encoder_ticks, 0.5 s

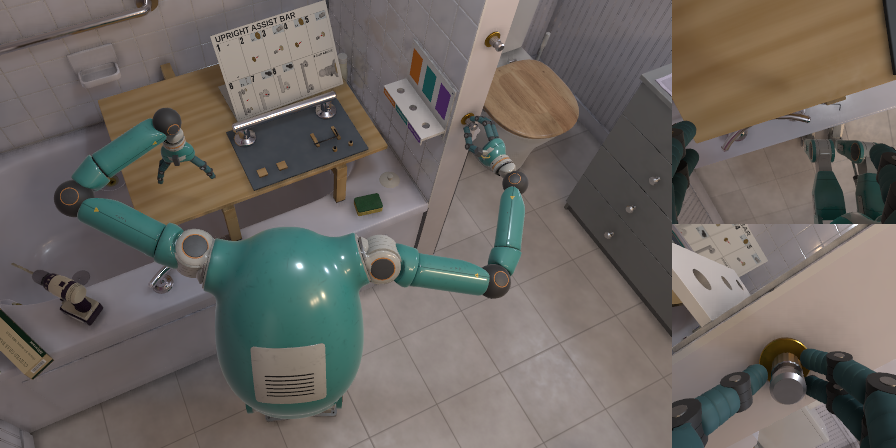R joints -3 70 50 91 -34 39 142, 517 -571 1016, 93 37 2, 16 -45 88, 25, tips 0 -21 146, 12 20 147, -12 21 147. L joints 127 99 -70 123 -64 100 -34, 398 292 973, 0 0 -100, 1 -100 0, 126, tips 0 75 145, 12 -74 147, -12 -74 147. Torso joints 340. Base. Camera -623 -63 2329, 52 -5 -85, -6 -100 2
2011,2841,2619,3089,1659,2491,3662,25,0,-21,146,12,20,147,-12,21,147,3491,3175,1257,3449,1324,3188,1666,126,0,75,145,12,-74,147,-12,-74,147,340,0,0,2048

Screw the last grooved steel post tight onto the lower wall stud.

2080,2805,2627,3090,1549,2532,3374,26,0,-22,146,12,20,147,-12,21,147,3491,3175,1257,3449,1324,3188,1666,126,0,75,145,12,-74,147,-12,-74,147,340,0,0,2048
